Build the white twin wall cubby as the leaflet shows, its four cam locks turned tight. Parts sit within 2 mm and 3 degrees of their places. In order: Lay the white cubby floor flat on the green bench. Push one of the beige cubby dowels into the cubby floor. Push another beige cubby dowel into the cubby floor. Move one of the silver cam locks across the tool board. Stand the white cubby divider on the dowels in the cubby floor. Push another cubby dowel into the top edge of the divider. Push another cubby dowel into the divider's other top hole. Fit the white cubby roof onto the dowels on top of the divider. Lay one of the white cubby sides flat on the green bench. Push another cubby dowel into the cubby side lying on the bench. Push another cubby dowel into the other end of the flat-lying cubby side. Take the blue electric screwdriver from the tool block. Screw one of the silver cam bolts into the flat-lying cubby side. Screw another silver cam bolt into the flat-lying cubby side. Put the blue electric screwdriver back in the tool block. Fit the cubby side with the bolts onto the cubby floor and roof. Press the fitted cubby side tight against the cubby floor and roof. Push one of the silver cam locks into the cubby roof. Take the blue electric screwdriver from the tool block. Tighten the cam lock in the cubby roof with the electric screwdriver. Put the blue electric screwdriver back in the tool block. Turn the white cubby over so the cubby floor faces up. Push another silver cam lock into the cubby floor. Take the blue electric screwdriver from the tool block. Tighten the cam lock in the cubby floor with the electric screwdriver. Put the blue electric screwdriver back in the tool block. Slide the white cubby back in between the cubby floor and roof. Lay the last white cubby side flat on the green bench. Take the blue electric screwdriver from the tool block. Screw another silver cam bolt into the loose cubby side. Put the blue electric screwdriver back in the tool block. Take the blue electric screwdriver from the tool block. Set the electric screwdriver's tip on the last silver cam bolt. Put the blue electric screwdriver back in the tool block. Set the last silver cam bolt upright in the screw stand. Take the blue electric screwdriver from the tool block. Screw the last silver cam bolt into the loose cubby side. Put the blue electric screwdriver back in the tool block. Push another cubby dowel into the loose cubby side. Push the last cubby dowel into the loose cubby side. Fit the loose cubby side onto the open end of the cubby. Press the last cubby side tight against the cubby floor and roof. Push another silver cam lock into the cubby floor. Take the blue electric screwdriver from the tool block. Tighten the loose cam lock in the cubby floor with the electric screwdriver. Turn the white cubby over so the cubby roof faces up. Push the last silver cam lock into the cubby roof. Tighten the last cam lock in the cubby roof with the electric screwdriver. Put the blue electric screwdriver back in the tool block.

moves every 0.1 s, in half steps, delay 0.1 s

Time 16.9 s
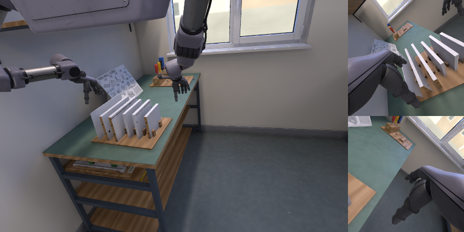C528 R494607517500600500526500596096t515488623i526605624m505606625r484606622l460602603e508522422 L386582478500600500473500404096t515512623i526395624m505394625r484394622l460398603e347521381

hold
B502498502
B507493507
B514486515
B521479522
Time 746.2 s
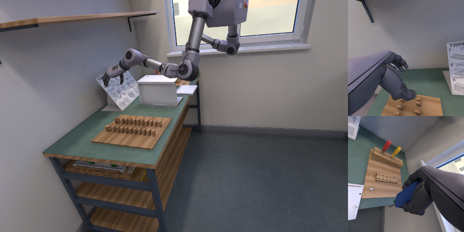C528 R530576694514598516435497576034t500519622i522565625m505571626r487576622l469563609e601564632 L399580528471590533595524520065t515494624i524413625m505413625r486414622l464413609e508562482

R515462537510502491500
R507486514
hold
hold
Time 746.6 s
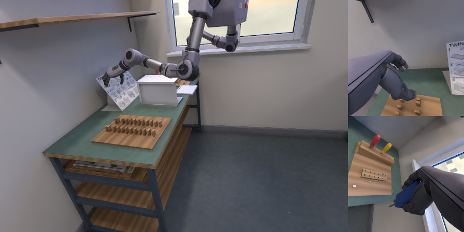C528 R533570700519596521436496577034t500519622i522565625m505571626r487576622l469563609e602562637 L399580528470590533595524520065t515494624i524413625m505413625r486414622l464413609e508562482

hold
hold
R498500499
hold
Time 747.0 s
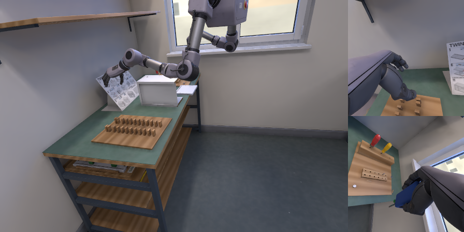C528 R533570700520596521436496576034t500519622i522565625m505571626r487576622l469563609e602562637 L399580528471590533595524520065t515494624i524413625m505413625r486414622l464413609e508562482

hold
hold
B501499503
B503497513
B507494528
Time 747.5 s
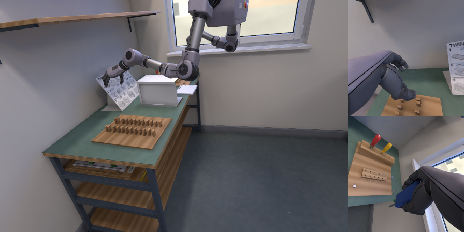C528 R532570700519596521435496576034t500519622i522565625m505571626r487576622l469563609e600562638 L399580527470590533595524521065t515494624i524413625m505413625r486414622l464413609e509562482

B511491542
B514488554
B516485564
B517484571
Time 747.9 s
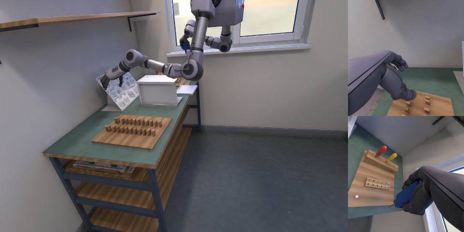C528 R510570700516596524426496567034t500519622i522565625m505571626r487576622l469563609e584562648 L402580511466590529591524533065t515494624i524413625m505413625r486414622l464413609e518562480

B518484574
B519484573
B518484571
B516486564
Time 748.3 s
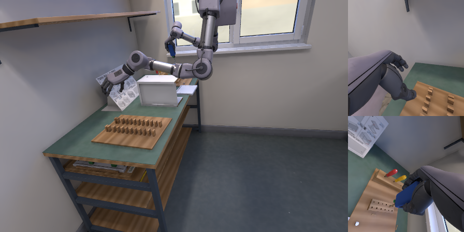C528 R475570693511596527413496549034t500519622i522565625m505571626r487576622l469563609e559563659 L411580485461590521582524552065t515494624i524413625m505413625r486414622l464413609e531562480

B513489554
B511491542
B507494528
B503497515
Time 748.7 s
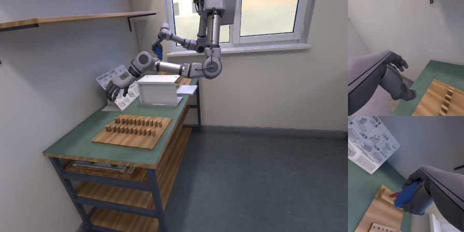C528 R453570684507596528407496535034t500519622i522565625m505571626r487576622l469563609e543563662 L420579468458590515573524564065t515494624i524413625m505413625r486414622l464413609e539562481

hold
hold
hold
hold
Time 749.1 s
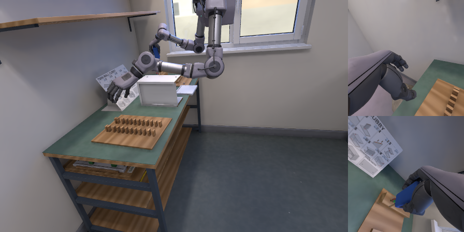C528 R451570683506596528406496534034t500519622i522565625m505571626r487576622l469563609e542562662 L421580467458590514572524565065t515494624i524413625m505413625r486414622l464413609e539562481

hold
hold
R500504500 L500506500
R500518500e500518500 L500520500e500518500
R500534500e498536499 L500536500e500536500
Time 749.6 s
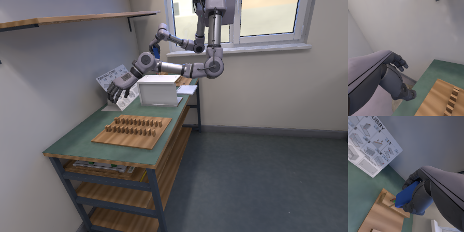C528 R451572683506596528406496534034t500519622i522565625m505571626r487576622l469563609e543564662 L421581467458590514572524565065t515494624i524413625m505413625r486414622l464413609e539563482

R500546500e500544500 L499548502e501546503
R500546500e501542498 L499548502e501542503
R500544500e501542498 L500546500e502542501
R500540500e498542499 L500542500e500542500
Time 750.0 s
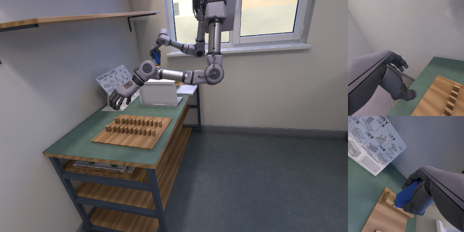C528 R451583683506596528406496534034t500519622i522565625m505571626r487576622l469563609e543573662 L421592467458590514572524565065t515494624i524413625m505413625r486414622l464413609e539573482

R498538499e497542501 L500540500e500542500
R498534499e497540503 L499536502e499542497
R500524500e491538505 L500526500e498538495
hold
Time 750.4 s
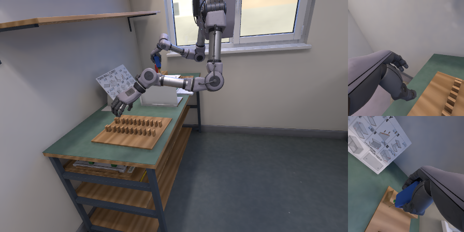C528 R451590683506596528406496534034t500519622i522565625m505571626r487576622l469563609e543582662 L421599467458590514572524565065t515494624i524413625m505413625r486414622l464413609e539582482

hold
hold
L500504500
hold
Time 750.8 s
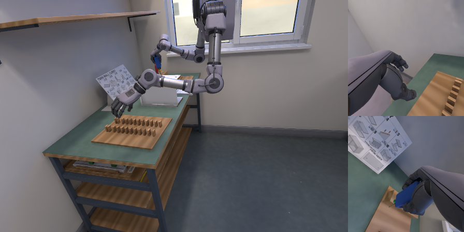C528 R451590683506596528406496534034t500519622i522565625m505571626r487576622l469563609e542582662 L421599467458590514572524565065t515494624i524413625m505413625r486414622l464413609e539582481

R501500507503504499500
R509502532506518496500
R516502554509530493500
R517496568514534493500
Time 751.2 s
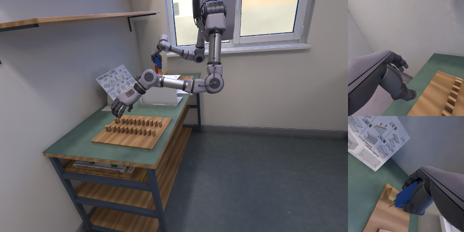C528 R453591689512594530411497545034t500519622i522565625m505571626r487576622l469563609e541582664 L421600467458590514572524565065t515494624i524413625m505413625r486414622l464413609e539582481

R514488571515534495500
R509480573515534500500
R509470577519536501500
R507464578519534501500
